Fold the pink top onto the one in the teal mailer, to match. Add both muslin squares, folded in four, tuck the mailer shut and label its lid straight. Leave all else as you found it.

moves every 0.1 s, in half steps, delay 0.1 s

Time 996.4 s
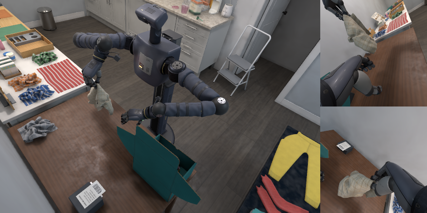C545 R431662445500600500440500420000t514539623i521549625m503547623r487546622l472549609e395641522 L480713430475597505595526480062t515492624i521415625m504414625r487414621l473413610e593665428

hold
hold
hold
hold
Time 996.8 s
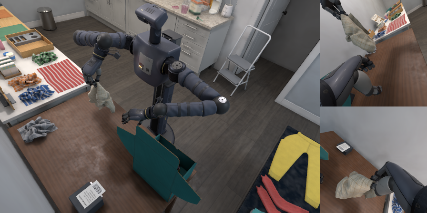C545 R430662445501600500440501420000t514539623i521549625m503547623r487546622l472549609e395641522 L480713430475597506594526480062t515492624i521415625m504414625r487414621l473413610e593665428

hold
R491526505
R482554509
R477566512
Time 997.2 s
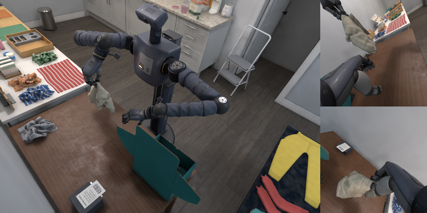C545 R430664445500600500440500420000t514539623i521549625m503547623r487546622l472549609e394643523 L480713430475597506594526480062t515492624i521415625m504414625r487414621l473413610e593665428

R478564513
R479564513499500503500
R482562513
R481562512e484528522
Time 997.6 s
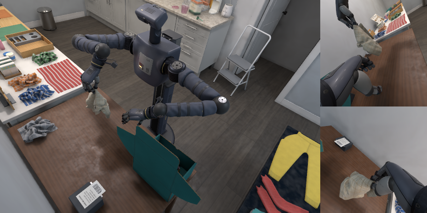C545 R425678448500600500440500420000t514539623i521549625m503547623r487546622l472549609e389652527 L480713430475597506594526480062t515492624i521415625m504414625r487414621l473413610e593665428

R481564512
R479564513
R481560512
R488536508
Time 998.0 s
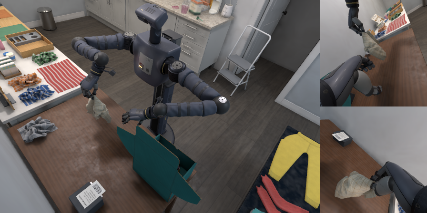C545 R420694450499600500440500420000t514539623i521549625m503547623r487546622l472549609e385661533 L480713430475597505594526480062t515492624i521415625m504414625r487414621l473413610e593664428

R497512504500502500500
hold
R502498499
hold
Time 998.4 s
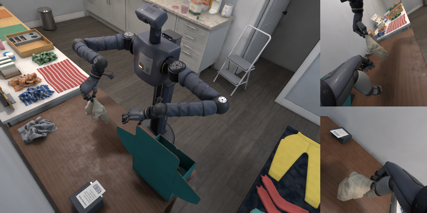C545 R420697451499600500439500421000t514539623i521549625m503547623r487546622l472549609e385662534 L480713430475597505594526480062t515492624i521415625m504414625r487414621l473413610e593664428

hold
hold
hold
hold
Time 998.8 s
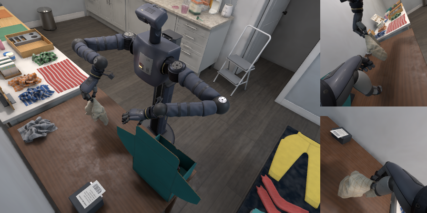C545 R419697451499600500439500421000t514539623i521549625m503547623r487546622l472549609e385662534 L480713430475597505594526480062t515492624i521415625m504414625r487414621l473413610e593664428

hold
hold
hold
hold
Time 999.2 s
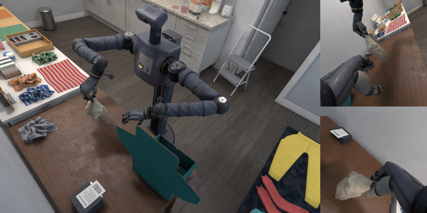C545 R420697451499600500439500421000t514539623i521549625m503547623r487546622l472549609e385662534 L480713430475597506594526480062t515492624i521415625m504414625r487414621l473413610e593664428

hold
hold
hold
hold
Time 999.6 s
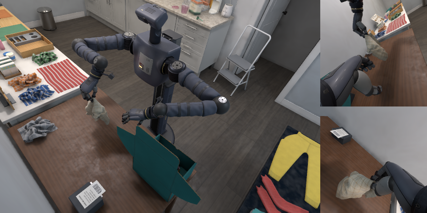C545 R420697451499600500439500421000t514539623i521549625m503547623r487546622l472549609e385662534 L480713430475597506594526480062t515492624i521415625m504414625r487414621l473413610e593664428

hold
hold
hold
hold
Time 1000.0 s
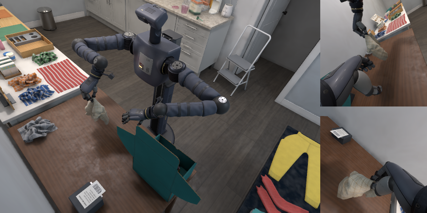C545 R420697451499600500439500421000t514539623i521549625m503547623r487546622l472549609e385662534 L480713430475597505594526480062t515492624i521415625m504414625r487414621l473413610e593664428

hold
hold
hold
hold
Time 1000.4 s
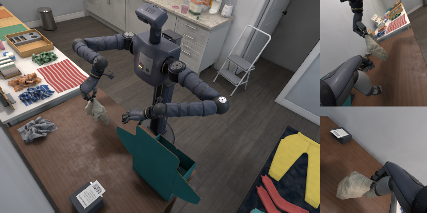C545 R420697451499600500439500421000t514539623i521549625m503547623r487546622l472549609e385662534 L480713430475597506594526480062t515492624i521415625m504414625r487414621l473413610e593664428

hold
hold
hold
hold
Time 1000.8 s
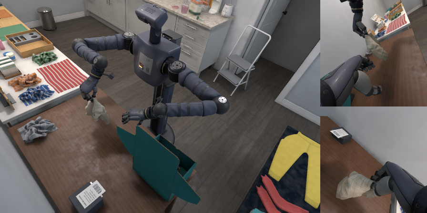C545 R420697451499600500439500421000t514539623i521549625m503547623r487546622l472549609e385662534 L480713430475597506594526480062t515492624i521415625m504414625r487414621l473413610e593664428

hold
hold
hold
hold
R496498496500508500500 L488504499506486504500t500494500i500506500m500505500r500505500l500505499
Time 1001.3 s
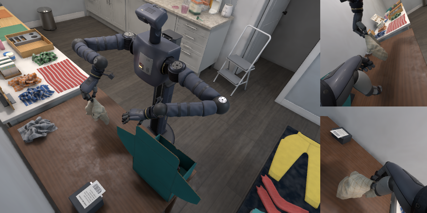C545 R420697451499600500439500421000t514539623i521549625m503547623r487546622l472549609e385662534 L480713430475597506594526480062t515492624i521415625m504414625r487414621l473413610e593664428

R492494488500518500500 L476508497512474510500l500507499
R490494485500524500500 L471512497513470513500i500506500m500505500r500505500l500504499
R488494486500524500500 L471512497513470513500t500499500i501500500m500501500r500504500l500502500
R488494486500524500500 L472510498513470512500t501489499i500505500m500503500l500501500
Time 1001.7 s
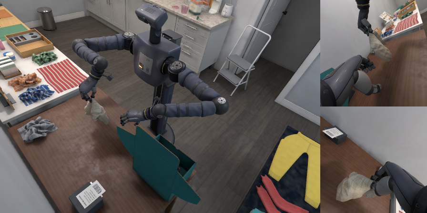C545 R418696449500600500429500429000t514539623i521549625m503547623r487546622l472549609e387661529 L475715429467594508594533500051t515486624i521421625m504419625r487419621l473418609e591666427

R489494488500524500500 L473510500513468512500t500498500i500502500r500502500
R489494488500522500500 L471510501513468512500t501489499i500507500m500504500
R491494487498522501500 L470510499513470513500t499504500i500499500m500501500
R490494485498522501500e514486479 L471510497513470513500
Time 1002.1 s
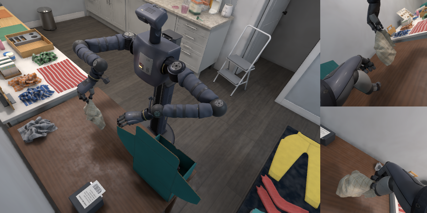C545 R415695446500600500418500443000t514539623i521550625m503548623r487546622l472549609e390660525 L468717430457590508588540524040t516479624i521425625m504423625r487421621l473420609e588669424

R488494486500522500500 L471510497513468513500
R489492488500524500500e515478481 L471510497513468513500
R491492487500524500500e517470480 L470510497512468514500
R491494487500522500500e518464482 L470508499511468512500
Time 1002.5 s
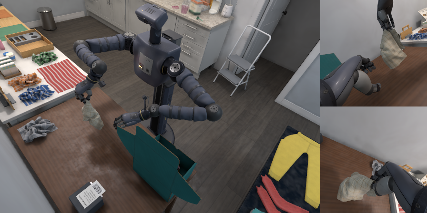C545 R413694443500600500410500456000t514540622i522550625m503548623r487546622l472549609e392657522 L462720429448585507578544545047t515484624i521422625m504422625r487421621l473420609e584675423

R489494488500522500500e520464481 L470508499513470512500
R489494488500522500500t507536479e521462483 L470510499513470513500
R491494487500522500500e520468486 L471510501513468513500
R492496488500522500500e521480480 L475504508513470512500
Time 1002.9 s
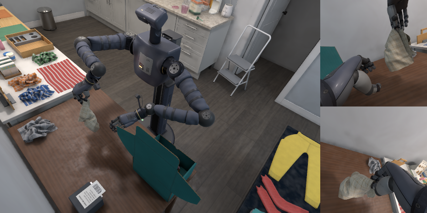C545 R411692440500600500404500474000t514540622i522550625m503548623r487546622l472549609e397647517 L455722428438579501558545568047t515484624i521422625m504422625r487421621l473420609e574688421

R495496491500522500500e521482483 L479498513513470512500
R495496491500522500500e524476481 L481494516513470512500
R497496490500522500500e524482481 L480494519513470512500
R498498492500522500500e524486481 L480494519513470512500
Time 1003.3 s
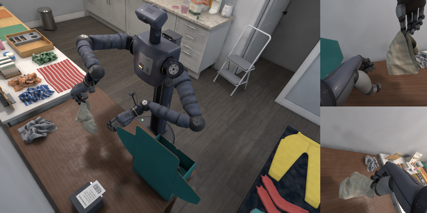C545 R410691437500600500400500490000t514540622i522550626m503548623r487546622l472549609e402643513 L450721431432573494537542583047t515484624i521422625m504422625r487421621l473420609e564700421

R496498493500522500500e523484484 L480494519513470512500
R497496490500522500500e526488480 L480492519511470512500
R497496490500522500500 L482494518512470510500
R497498490500522500500 L481494516512470510500
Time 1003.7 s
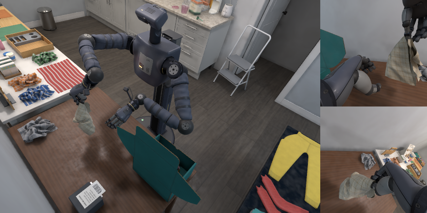C545 R409691435500600500400500507000t514540622i522550626m503548623r487546622l472549609e407641509 L446719435428567484513536592047t515484624i521422625m504422625r487421621l473420609e550712426

R495498491500522500500 L479494517513470512500
R495498491500522500500 L479494520513470512500
R498498492501522502500 L480494519513470512500
R498498492499522503500 L480492519513470512500
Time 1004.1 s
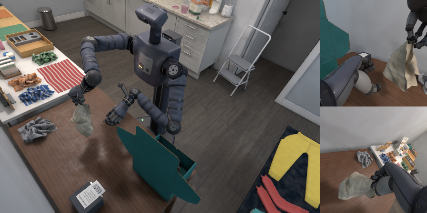C545 R408690433500600500403500523000t514541622i522550626m503548623r487546622l472549609e413643504 L441718438427563474489527596047t515484624i521422625m504422625r487421621l473420609e535722434

R497498490498522501500 L479492517513472512500e434536551
R495498491500522500500 L478492518511472512500e439540565
R495496491500522500500 L478494518513470512500e440538573
R497496490500522500500 L480492519513470512500e440532577
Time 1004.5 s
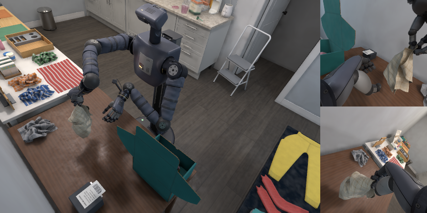C545 R407690431500600500408500539000t514541622i522550626m503548623r487546622l472549609e419645500 L437716441428560464466516593047t515484624i521422625m504422625r487421621l473420609e521730447

R498498492500522500500 L480492519513470512500e445534591
R498498492500522500500 L480494519513470513500e447530603
R495496491500520500500 L479494517511472512500e453520598
R497498495498512501500 L488496511505482506500e472508559
